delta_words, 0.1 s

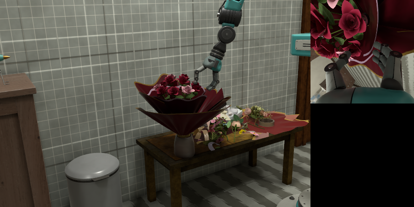R 193 261 1271, -45 89 -6, 89 45 4, 49, tips 0 -34 122, 19 31 123, 0 30 123, -19 31 123. Camera 604, -1 25 97, 100 6 0

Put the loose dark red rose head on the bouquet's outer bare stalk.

R right 1 down 5 tipright 1 close 16t500507500i500500500m500500500r500500500
